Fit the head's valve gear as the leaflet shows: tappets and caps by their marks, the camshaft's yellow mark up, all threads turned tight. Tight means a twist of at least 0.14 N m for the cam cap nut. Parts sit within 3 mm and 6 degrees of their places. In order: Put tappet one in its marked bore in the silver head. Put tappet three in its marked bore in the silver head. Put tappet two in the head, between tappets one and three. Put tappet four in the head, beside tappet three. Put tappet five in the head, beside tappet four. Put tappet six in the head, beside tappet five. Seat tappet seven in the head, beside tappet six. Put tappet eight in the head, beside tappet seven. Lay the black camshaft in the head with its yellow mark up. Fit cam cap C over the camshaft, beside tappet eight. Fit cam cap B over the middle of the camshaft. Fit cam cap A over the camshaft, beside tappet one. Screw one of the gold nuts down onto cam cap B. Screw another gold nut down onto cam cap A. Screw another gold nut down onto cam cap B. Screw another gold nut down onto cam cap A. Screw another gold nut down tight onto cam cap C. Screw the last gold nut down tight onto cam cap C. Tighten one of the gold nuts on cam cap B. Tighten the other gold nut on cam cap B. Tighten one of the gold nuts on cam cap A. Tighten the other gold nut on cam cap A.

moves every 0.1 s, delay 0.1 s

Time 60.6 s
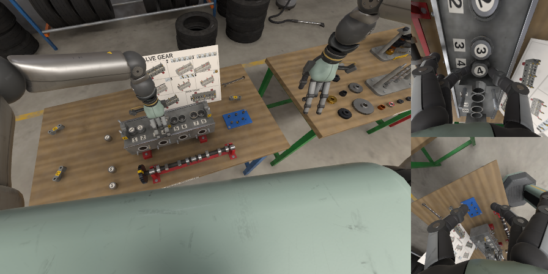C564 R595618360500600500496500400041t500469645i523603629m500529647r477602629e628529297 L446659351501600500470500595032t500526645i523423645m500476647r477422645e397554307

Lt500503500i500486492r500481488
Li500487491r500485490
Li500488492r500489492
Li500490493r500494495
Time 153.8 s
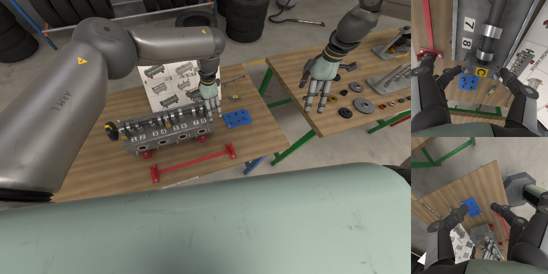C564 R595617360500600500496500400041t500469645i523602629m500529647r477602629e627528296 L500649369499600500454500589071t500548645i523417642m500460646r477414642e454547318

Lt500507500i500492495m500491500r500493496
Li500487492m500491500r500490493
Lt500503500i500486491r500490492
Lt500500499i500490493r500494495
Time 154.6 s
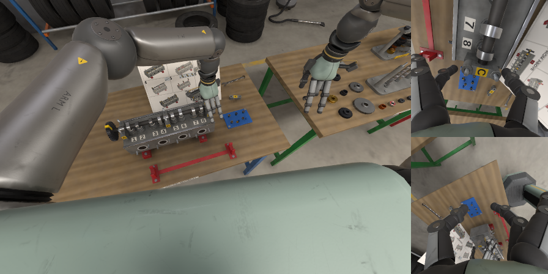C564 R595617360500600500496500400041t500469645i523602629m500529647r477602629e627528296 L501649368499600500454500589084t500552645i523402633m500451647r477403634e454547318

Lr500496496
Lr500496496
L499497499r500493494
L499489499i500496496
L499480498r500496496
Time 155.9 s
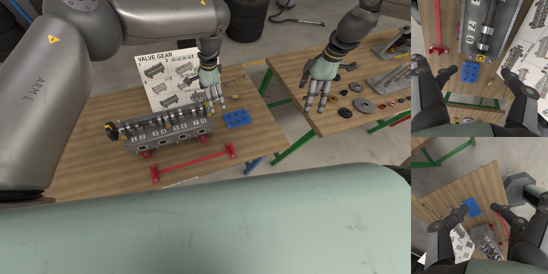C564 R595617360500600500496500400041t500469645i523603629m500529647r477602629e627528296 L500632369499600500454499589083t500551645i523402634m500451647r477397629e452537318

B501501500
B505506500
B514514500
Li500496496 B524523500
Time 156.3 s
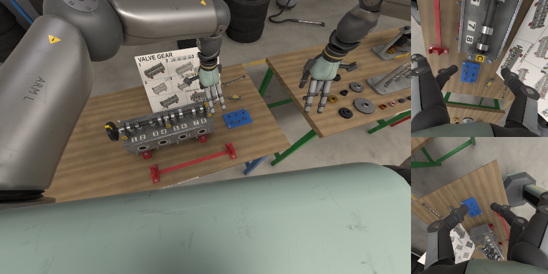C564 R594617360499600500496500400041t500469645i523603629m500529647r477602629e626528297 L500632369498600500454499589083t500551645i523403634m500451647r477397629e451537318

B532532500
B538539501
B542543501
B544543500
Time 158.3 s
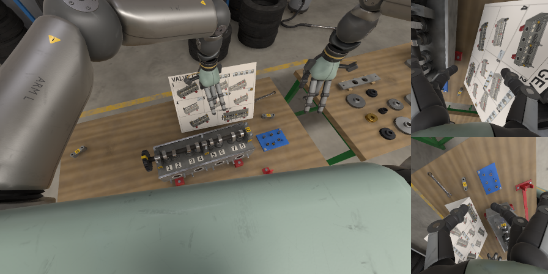C564 R595617360500600500496500400041t500469645i523603629m500529647r477602629e627528296 L501632368499600500454500589083t500551645i523397629m500451647r477397629e452537318

L476505493500492500500t500504500m500495500
L464508491500488499500
L456510489500486499500m500497500
L452512486500484500500
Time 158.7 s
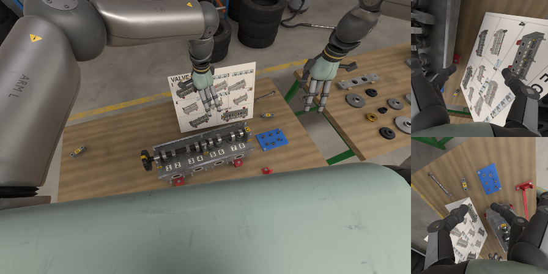C564 R594617360500600500496500400041t500469645i523602629m500529647r477602629e626528296 L492634366499600500445499583089t500554645i523397629m500447647r477397629e441538319

L452512485500483500500e456501495
L451512485500483500500e457497492
L450512486500483500500e457500490
L451513486500483500500
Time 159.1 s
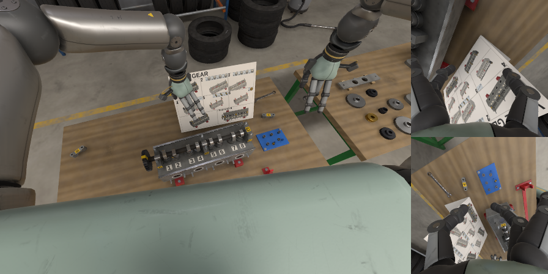C564 R595616360500600500496500400041t500469645i523602629m500529647r477602629e627528296 L469640360499600500424499565091t500555645i523397629m500446647r477397629e416538315

L450513487500483500500
L449513486500483500500
L450512486500483500500
L451512486500483500500
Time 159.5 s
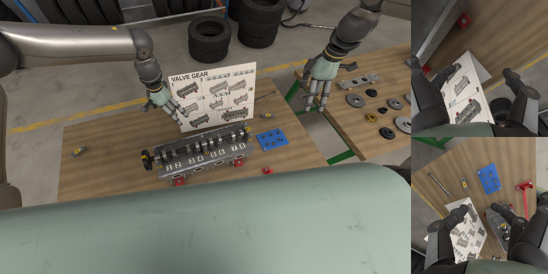C564 R595616360500600500496500400041t500469645i523602629m500529647r477602629e627528296 L450646355499600500411499546091t500555645i523397629m500446647r477397629e402541310

L451513486500483500500e468507480
L451513486500483500500e468510478
L450512487500483500500
L451512486500483500500
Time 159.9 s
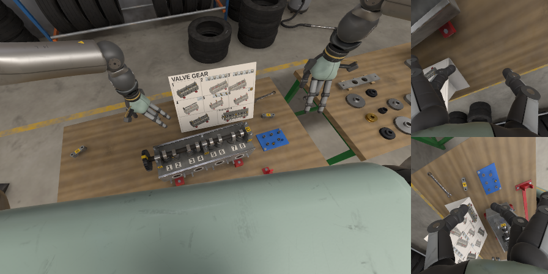C564 R595616360500600500496500400041t500469645i523603629m500529647r477602629e627528296 L429651350499600500402499521091t500555645i523397629m500446647r477397629e386545300

L451512487500483500500
L451513487500483500500
L451513486500483500500
L451513486501483500500e482505478
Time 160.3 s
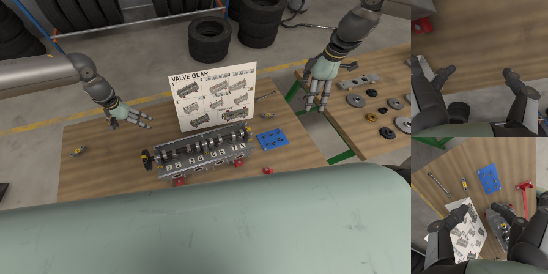C564 R595616360500600500496500400041t500469645i523602629m500529647r477602629e628528296 L408657344500600499400500495091t500555645i523397629m500446647r477397629e375549289

L451512487501483500500
L450513486500482500500
L451513486500482500500
L452512487500483500500
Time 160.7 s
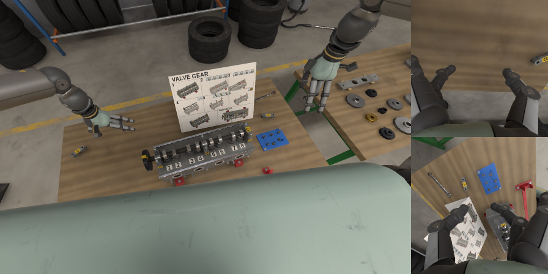C564 R595616360500600500496500400041t500469645i523603629m500529647r477602629e628528297 L386663338500600500405500469091t500555645i523397629m500446647r477397629e367552279

L452513487500483500500
L451513487501483500500e495504490
L451512486501483501500e496504492
L452512486500483501500
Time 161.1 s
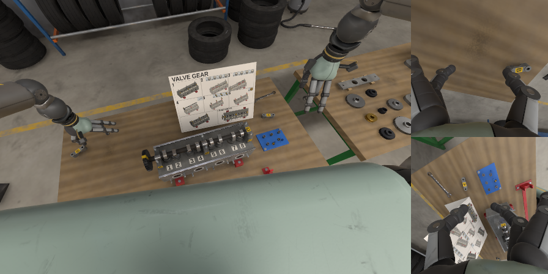C564 R595617360500600500496500400041t500469645i523603629m500529647r477602629e628529297 L365670333501600500416500446091t500555645i523397629m500446647r477397629e364555271

L452513486500483500500
L455511488501484500500
L460511489500486500500
L471510491500490500500
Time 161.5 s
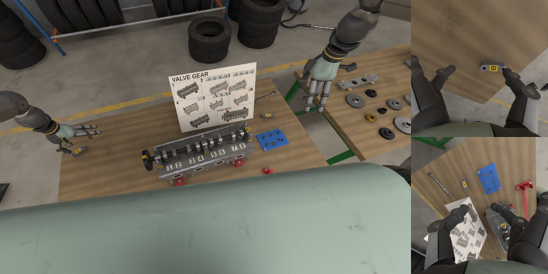C564 R595617360500600500496500400041t500469645i523602629m500529647r477602629e628529297 L344675327500600500433501426091t500555645i523397629m500446647r477397629e363559269

L482508495500494501500
L492504497500497501500
hold
hold
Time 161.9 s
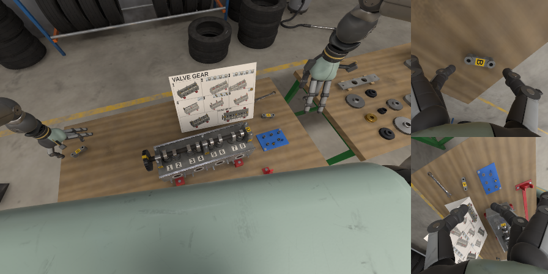C564 R595617360500600500496500400041t500469645i523603629m500529647r477602629e628528297 L335679325500600500441500419091t500555645i523397629m500446647r477397629e365563271

hold
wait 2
L502499499
L503499500
hold
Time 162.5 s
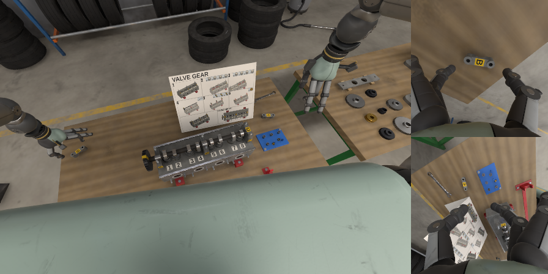C564 R595617360500600500496500400041t500469645i523602629m500529647r477602629e628529297 L335679325500600500441500419091t500555645i523397629m500446647r477397629e364563271

L501499499
hold
hold
L500507499
L499514498500499500500
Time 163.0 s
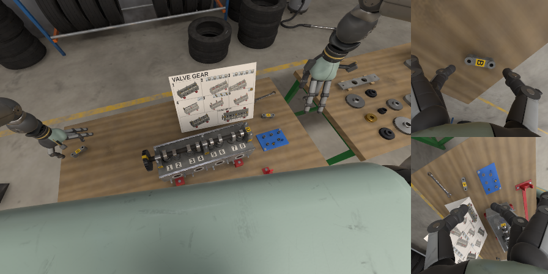C564 R595617360500600500496500400041t500469645i523602629m500529647r477602629e628529297 L335679325500600500441500419091t500555645i523397629m500446647r477397629e364563271

L499517498
L500515499
L501514499
L501512499501500500500
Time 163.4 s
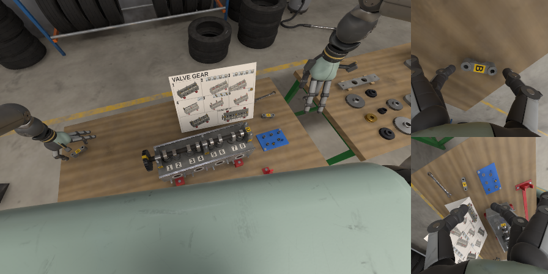C564 R595617360500600500496500400041t500469645i523602629m500529647r477602629e628528297 L335687324500600500442500419091t500555645i523397629m500446647r477397629e367568273

L501506499
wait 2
Lt500496500m500502500
Lt500493500m500505500
Lt500490500m500509500
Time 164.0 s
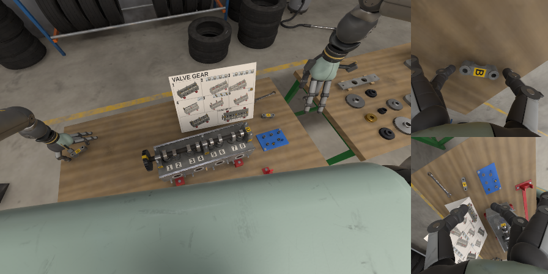C564 R595617360500600500496500400041t500469645i523602629m500529647r477602629e628529297 L335689325500600500442500419090t500555645i523397629m500446647r477397629e368570274

Lt500490500m500511500
Lm500512500
Lt500495500m500510500
Lt500506500m500501500
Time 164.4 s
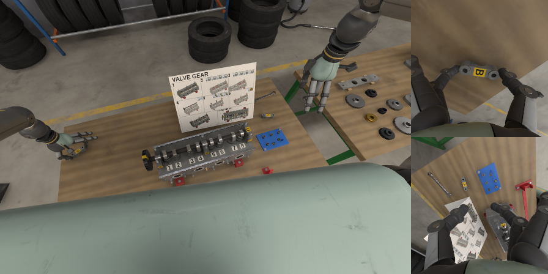C564 R595617360500600500496500400041t500469645i523602629m500529647r477602629e628529297 L335689325500600500442500419070t500545645i523397629m500457647r477397629e368570274

Lt500502500i500503502m500505500r500502502
Lt500499500i500506505m500507499r500506505
Lt500495500i500506505m500510499
Lt500494500i500506505m500509499r500506505
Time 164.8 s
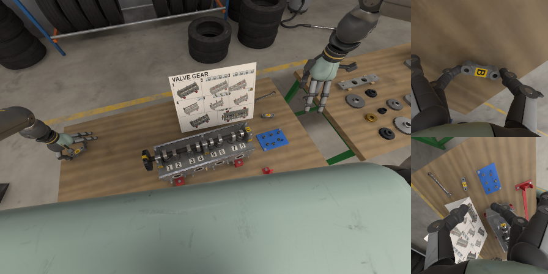C564 R595617360500600500496500400041t500469645i523603629m500529647r477602629e628528297 L335689325500600500442500419070t500548645i523400631m500460647r477399630e368570274

Lt500493499i500506505m500509499r500506505
Li500507505r500506505
L501497499i500507504r500507505
L503488499t500494500i500507504r500503502
